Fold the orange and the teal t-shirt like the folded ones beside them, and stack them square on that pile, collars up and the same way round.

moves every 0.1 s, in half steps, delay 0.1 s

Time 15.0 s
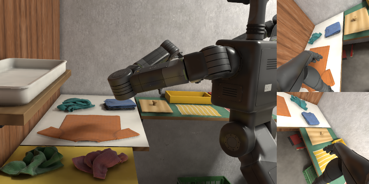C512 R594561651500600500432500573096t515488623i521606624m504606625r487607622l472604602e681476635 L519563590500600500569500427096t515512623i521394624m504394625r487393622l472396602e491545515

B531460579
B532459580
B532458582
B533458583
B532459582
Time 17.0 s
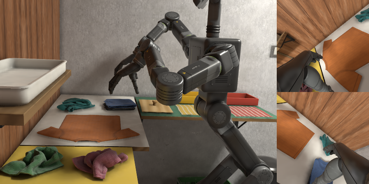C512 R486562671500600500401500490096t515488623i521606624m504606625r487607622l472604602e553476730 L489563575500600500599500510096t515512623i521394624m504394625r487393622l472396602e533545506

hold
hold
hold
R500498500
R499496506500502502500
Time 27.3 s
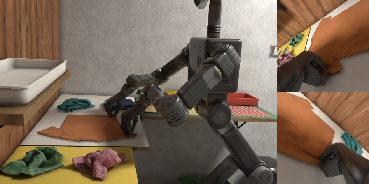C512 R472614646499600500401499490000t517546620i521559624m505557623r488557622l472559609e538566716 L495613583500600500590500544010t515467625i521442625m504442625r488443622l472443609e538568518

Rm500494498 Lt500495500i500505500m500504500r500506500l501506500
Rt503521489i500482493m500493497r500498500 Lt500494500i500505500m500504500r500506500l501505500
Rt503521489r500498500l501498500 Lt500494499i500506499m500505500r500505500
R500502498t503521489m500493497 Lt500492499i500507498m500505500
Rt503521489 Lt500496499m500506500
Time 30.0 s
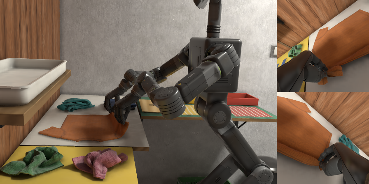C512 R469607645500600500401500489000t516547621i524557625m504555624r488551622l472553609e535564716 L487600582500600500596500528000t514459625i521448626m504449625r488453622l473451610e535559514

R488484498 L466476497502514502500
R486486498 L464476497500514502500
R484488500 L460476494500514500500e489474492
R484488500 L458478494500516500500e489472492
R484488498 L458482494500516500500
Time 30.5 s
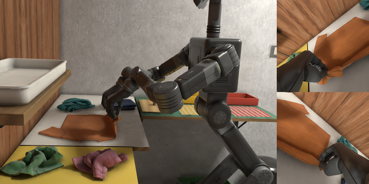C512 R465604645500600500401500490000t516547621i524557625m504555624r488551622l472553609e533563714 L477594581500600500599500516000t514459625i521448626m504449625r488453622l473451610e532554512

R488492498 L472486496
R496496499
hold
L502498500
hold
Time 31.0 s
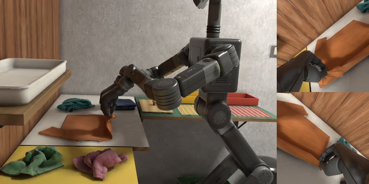C512 R463602645500600500401500490000t516547621i524557625m504555624r488551622l472553609e531563713 L472592580500600500599500511000t514459625i521448626m504449625r488453622l473451610e531551511

hold
R502498498
hold
R500498498502500498500 L498500500500502500500
R496502499501500494500 L480504499501508494500
R490504498502500490500 L462510496502514490500
R488504500502500488500 L454512495502516488500
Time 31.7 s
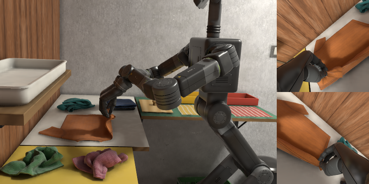C512 R462603645502600500401502490000t516547621i524557625m504555624r488551622l472553609e531562713 L469593580503600500600497507000t514459625i521448626m504449625r488453622l473451610e531550512

R488504498502500488500 L458512496500514488500
R490504498500500488500 L460512498500514488500
R492504497500500488500 L464514499500512490500
R494506499502500490500 L468516497500512490500
R494508499502500490500 L472518498500512490500
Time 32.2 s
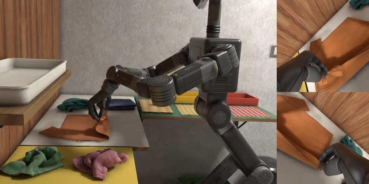C512 R459605644513599501401514490000t516547621i524557625m504555625r488551622l472553609e527562709 L459598579514599499599486495000t514458624i522448626m504449625r488453622l473451610e527549516

R494508499502500490500 L474518498500510490500
R496508497502500490500t504523488 L476520498499510492500
R496510499502500490500 L478522499497510491500
R496512499500500490500 L480524499497510491500
R498512500500500490500i496481492r500499500l500499500 L482526501497508491500
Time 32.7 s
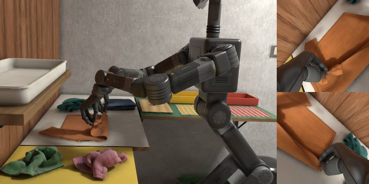C512 R458608644522597503403523490000t516548621i524557625m504556625r488551622l472553609e524561705 L452603579523597497596477486000t514458624i522448626m504449625r488453622l473451610e524548522

R498512498502500490500t504523487m501490496 L484528500499508492500
R498512500501500492500 L488530500499508492500
R500510498501500494500 L490526498499506494500
R500504498501500496500i498480491 L496514499499502496500
R502500500
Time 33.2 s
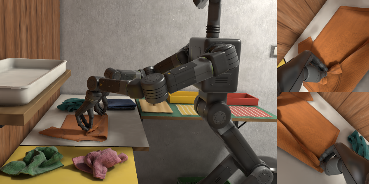C512 R458611644530595503405530490000t515548621i522557626m504555625r488550622l472552609e522562702 L448611579530595494593470480000t514458624i522448626m504449626r488453622l473451610e521549530

R502498500 L502498498
hold
hold
R500498500499500506500t504517491i498485494m500493497r500503500l500502500 L500498498501500506500t504472486i498516493m500506496r500497500l499497500
R500496500500500512500t502499499i499498498m500503499r499511500l498509501 L498498498502498512500t502493496i499497500m500495499r499489501l498490501e507500483
R498496500500500516500t501480503i499510500m500512500r500516501l499515500 L496496497504498517500t501514500i499486500m500483501r499481500l499479500
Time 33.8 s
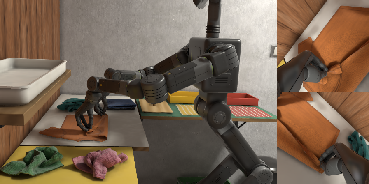C512 R457611644528596503405528490000t514547621i521557626m504556625r488552622l472553609e522562702 L448611579528596494594472480000t514458624i522448626m504448625r488451622l472450610e521550531

R496496497499500518500t501476504i500513500m500513500r500518500l500516500 L494494499504496517500t501520500i499483500m500486500r500481500
R494498497498500516500t500475503i500514500m500512500r500511500l501511499 L494498499504496515500t501522501i500482499m500486500r501487499l501489499
R492496499498500514500t500489501i500506500m500506500l501507499 L492498501504498515500t500511500i500492499m500494499l501493499
R490496500498500514500t500497500m500502500 L488498500504498513500t500503500i500498499m500497500
R486498498500500512500e501498504 L484496502502496512500t500499500r500499500
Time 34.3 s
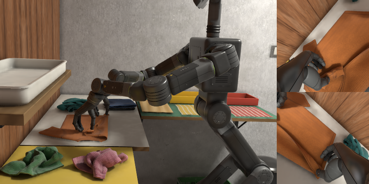C512 R455611644514599502402515490034t515522624i521571625m504571625r487570622l472572609e525563705 L445611579514599497597485482034t515478624i521428625m504430625r488430622l472429609e523551526

R482498497500500512500 L480496499502494510500i500501500
R478496497498500510500 L480498501502494510500
R478498497498500510500 L476498500502496510500
R476498496498500510500 L474498500500496510500
R474498496498500510500 L474498500501496508500
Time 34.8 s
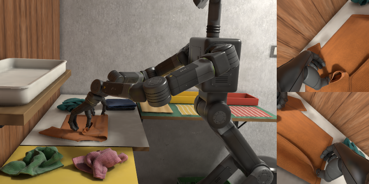C512 R449611643505600501401505490033t515523624i521571625m504570625r487570622l472573609e525563704 L439611579505600499599495486032t515477624i521429625m504430625r488429622l472427609e523552527

R474496498501500508500 L474496500501496508500
R476496498501500506500 L476496500501496506500
R478496497 L480496499
R480494497 L482494497
R482490497 L484490498500500502500
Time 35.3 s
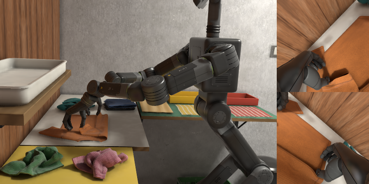C512 R442611643500600500401500489033t515523624i521571625m504570625r487570622l472573609e523563702 L432611579501600500599499489032t515477624i521429625m504430625r488429622l472427609e522552532

R486482498 L484482498
R486474498 L486476496
R486464498 L488466496
R488458496 L488460496500502500500
R490454497 L488452496
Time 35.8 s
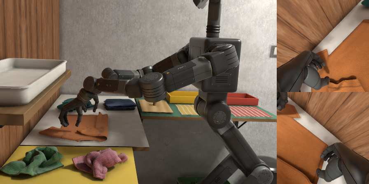C512 R438605642500600500401500489033t515523624i521571625m504570625r487570622l472573609e520561699 L428605578500600500599500489032t515477624i521430625m504430625r488429622l472427609e520549534

R490450498 L490450497502502500500e490472497
R490446498 L493446495500504500500
R492442499 L495444495500504500500
R496456497 L496458497
L500480498
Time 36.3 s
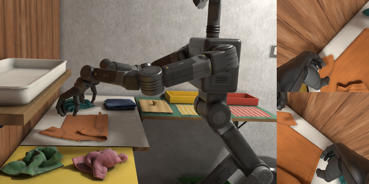C512 R435592642500600500401500489033t515523624i521571625m504570625r487570622l472573609e517556699 L425592578500600500599500486032t515477624i521430625m504430625r488429622l472427609e517542533

R502494498
hold
L502498498
B502500500
B510500500
B523500500
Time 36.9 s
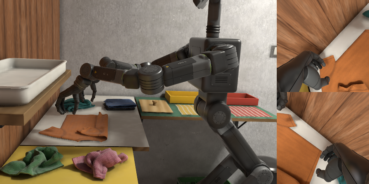C512 R435591642500600500401500489033t515523624i521571625m504570625r487570622l472573609e516555698 L425591577500600500599500486032t515477624i521430625m504430625r488429622l472427609e517541533

B535500500
B542500500
B542500500
B535500500
B521500500
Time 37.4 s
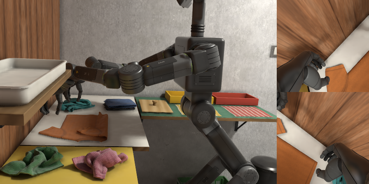C512 R413592640501600500401501489033t515523624i521571625m504570625r487570622l472573609e498555696 L404592575501600500599499486032t515477624i521430625m504430625r488429622l472427609e499541531

hold
hold
hold
hold
hold
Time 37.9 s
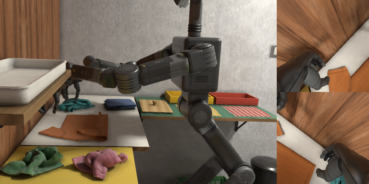C512 R413590640499600500401499489033t515523624i521571625m504570625r487570622l472573609e493555697 L403591575500600500599500486032t515477624i521430625m504430625r488429622l472427609e494541530

hold
hold
R506494499500500502500
R506496501
Re498494502
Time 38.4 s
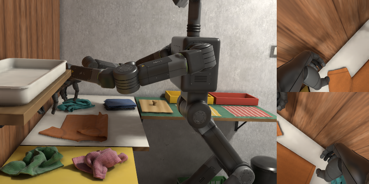C512 R411591639500600500401500489033t515523624i521571625m504570625r487570622l472573609e493555696 L401591575500600500599500486032t515477624i521430625m504430625r488429622l472427609e494541531

hold
R500504498 L502504500500502500500
R504522499 L502524500500508500500
R508540501 L504542501500514500500
R508548503 L504548501500516500500
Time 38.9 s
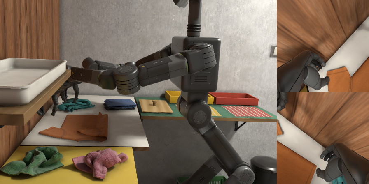C512 R412595640500600500401500489033t515523624i521571625m504570625r487570622l472573609e493556697 L402595575500600500598500483032t515477624i521430625m504430625r488429622l472427609e494542531

R506546503 L504544501500514502500
R504542501 L502540500500514502500
R504538501 L504538501500512500500
R504532501500500500500 L504534501500510500500
R506530499 L502528500500508500500
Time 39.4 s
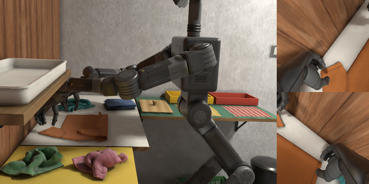C512 R412606640500600500401500489033t515523624i521571625m504570625r487570622l472573609e496560696 L402606575500600500596500471032t515477624i521430625m504430625r488429622l472427609e495548533

R504524499 L502522500
R502518498 L502518498500504500500
R502514500 L502516498
R502512498 L502512498
R502510498 L504510501
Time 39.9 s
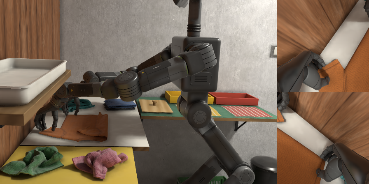C512 R413612641500600500401500489033t515523624i521571625m504570625r487570622l472573609e497563695 L402612576500600500594499467032t515477624i521430625m504430625r488429622l472427609e495550536

R502506498 L504508501
R502504500 L502504498
R502504500t500501500 L502504498
hold
hold
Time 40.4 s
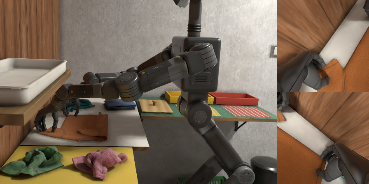C512 R413613640500600500401500489033t515523624i521571625m504570625r487570622l472573609e497563695 L402613576500600500594500467032t515477624i521430625m504430625r488429622l472427609e495551538

R506504501t500501500i500499500r500498500l500498500 L507502497i500501500r500501500l500502500
R510504502t500505500i500495500m500496500r500494500l500495500 L511502496t500496500i500505500m500504500r500505500l500505500
R512504502l500495500 L513502494l500505500
R512504500i500495500m500496500r500494499l501495500 L513502494t500496500i500505500m500504500r500505500l500505500
R512504500t500503500i500495500m500496500r500494499l501495500 L511502496t500497500i500505500m500504500r500505500l500505500
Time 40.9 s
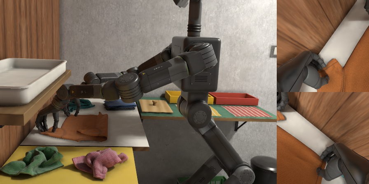C512 R414613640500600500401500489025t515527624i521566625m504567625r487565622l472568609e498564696 L403614575500600500594500467024t515473624i521434625m504434625r488434622l472431609e496551536

R510504502t500503500i500495500m500496500r500494500l500495500 L509502495t500497500i500505500m500504500r500505500l500505500
R508504501i500495500m500496500l500496500 Li500505500m500504500r500505500l501505500
Rt500502501i500495500m500496500r500495500l500496500 L507502497t500497501i500505500m500504501r500505500l501505500
R506504501t500502501i500495500m500496501r500494500l500496500 Li500505500m500504501r500505500l500505500
Rt500503501i500494500m500496501r500494500l500496500 Lt500497500i500505500m500504500r500505500l500504500
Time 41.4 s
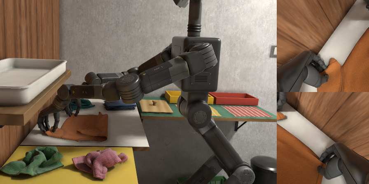C512 R415613640499600500401499489014t515532624i521560626m504562625r487558622l472562609e499564697 L404613575500600500594500467015t515469624i521440625m504439625r488440622l473438609e497552534

Rt500505500i500494500m500495500r501494500l500496500 Lt500495500i500505500m500505500r500505500l500505500
Rt500506500i500494500m500494500r501494500l500496500 Lt500494500i500506500m500505500r500505500l500505500
Rt500507499i500493499m500494499r500495500l500496500 Li500506500r500505500l500505500
Rt500507499i500493498m500494499l500495500 Lt500493499i500507499m500505500r500506500l500505500
Rt500502499i500494498m500494499l500495500 Lt500492499i500507498m500505500r500505500l500505500
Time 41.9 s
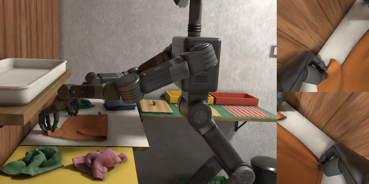C512 R415613640500600500401500489002t515536625i521552626m504554625r487548622l472555609e499564697 L404613575500600500594500467003t515465625i521447626m504446625r488449622l472447609e497552534

Rm500495500l500495500 Lm500505500
Ri500499500m500494500 Lt500497499i500503499m500505500
Rt502516495i499493497m500497498 L503504496t502483494i499509496m500504498
Rt503529489i498486494m501495496 Lt503470487i498516493m501507496
Rt505539481i497480490m501492494 Lt505460480i497521489m501508494
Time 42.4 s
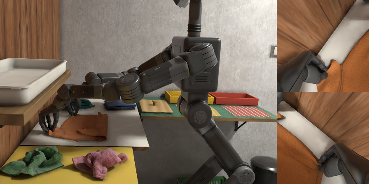C512 R415613640500600500401500489000t515536625i522551626m504550626r487547622l472549609e499564697 L404613575500600500594500467000t515463625i521450626m504451625r488453622l472451609e497552534

hold
Lt505463481
hold
Lm502508496
R502502500 L502500498500498500500
R504496501 L507488497500494500500
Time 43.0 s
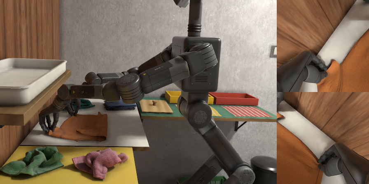C512 R415613640500600500401500489000t515538625i522552626m503551626r487547622l472549609e499564697 L404613575500600500594500467000t515460625i522449626m504451625r488453622l472451609e497552534

R504488501 L512476498500492500500
R506482501 L516466498500490500500e503486470
R508478501 L520462499500490500500m500509495
R510480502 L523464497500488502500
R510480500 L522468499500486500500
